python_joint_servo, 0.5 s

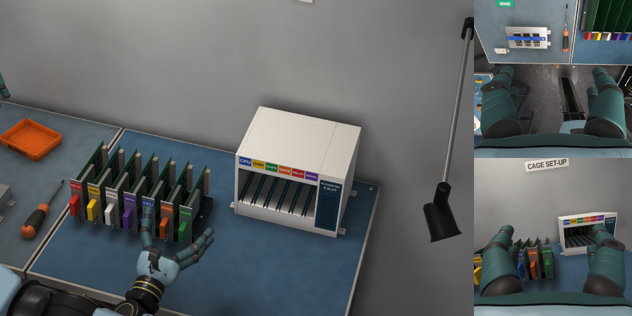R joints 13 71 -60 132 113 71 30, 476 -256 1063, 97 -5 22, -3 -99 -11, 112, tips 19 -66 131, 19 66 131, -19 66 131, -19 -66 131. L joints 140 25 -127 67 -46 99 -59, 516 196 1268, 0 0 -100, 0 -100 0, 112, tips 19 66 131, 19 -66 131, -19 -66 131, -19 66 131. Torso joints 744. Base. Camera -525 -669 2197, 72 21 -66, 30 -95 2
right.servo_j([0.231, 1.234, -1.055, 2.307, 1.967, 1.242, 0.521])
right.gripper.move(0.112)
right.move_thumb(0.019, -0.066, 0.131)
right.move_index(0.019, 0.066, 0.131)
right.move_middle(-0.019, 0.066, 0.131)
right.move_ring(-0.019, -0.066, 0.131)
left.servo_j([2.450, 0.432, -2.213, 1.164, -0.795, 1.734, -1.037])
left.gripper.move(0.112)
left.move_thumb(0.019, 0.066, 0.131)
left.move_index(0.019, -0.066, 0.131)
left.move_middle(-0.019, -0.066, 0.131)
left.move_ring(-0.019, 0.066, 0.131)
torso.move(0.744)
base.move(0.000, 0.000, 0.000)

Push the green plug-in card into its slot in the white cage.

right.servo_j([0.238, 1.203, -1.154, 2.327, 2.095, 1.185, 0.333])
left.servo_j([2.449, 0.430, -2.213, 1.159, -0.794, 1.737, -1.039])
torso.move(0.743)
